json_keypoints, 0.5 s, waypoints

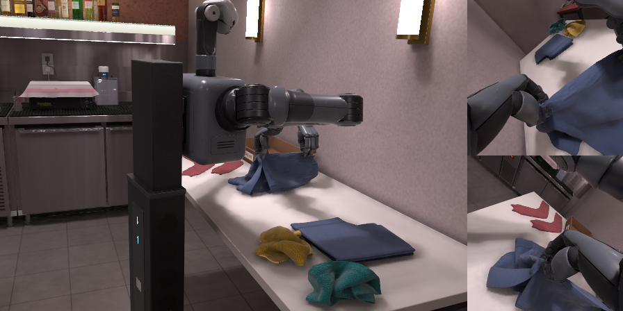R 401 175 947, 0 1 -100, 14 99 1, 2, tips 15 42 121, 25 59 124, 6 60 125, -13 54 121. L 605 149 948, -1 -2 -100, 14 99 -2, 0, tips 18 -43 121, 25 -60 125, 6 -59 124, -13 -53 121. Base. Camera -552 -1159 1367, 51 82 -25, 86 -52 4
{"right": {"points": [401.4, 173.4, 1066.8, 399.6, 164.1, 946.7, 402.7, 185.4, 946.9], "thumb": [15.2, 41.6, 121.3], "index": [24.6, 58.8, 124.4], "middle": [5.6, 60.4, 125.3], "ring": [-13.2, 54.0, 121.5]}, "left": {"points": [605.7, 150.5, 1068.0, 606.3, 158.5, 947.9, 603.4, 138.8, 948.2], "thumb": [18.0, -43.4, 121.3], "index": [24.7, -59.8, 124.6], "middle": [5.6, -58.7, 124.1], "ring": [-13.1, -53.3, 121.3]}, "base": [0.0, 0.0, 0.000]}

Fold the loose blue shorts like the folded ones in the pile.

{"right": {"points": [395.1, 129.8, 1023.8, 393.3, 121.0, 903.7, 396.1, 140.8, 903.9], "thumb": [20.9, 67.9, 108.2], "index": [22.6, 40.3, 116.3], "middle": [5.6, 48.8, 119.8], "ring": [-13.4, 53.2, 121.2]}, "left": {"points": [599.4, 106.6, 1024.9, 600.3, 114.5, 904.7, 597.4, 94.7, 905.1], "thumb": [21.8, -69.6, 107.2], "index": [22.7, -40.1, 116.3], "middle": [5.6, -49.2, 120.1], "ring": [-13.2, -53.2, 121.3]}, "base": [0.0, 0.0, -0.001]}
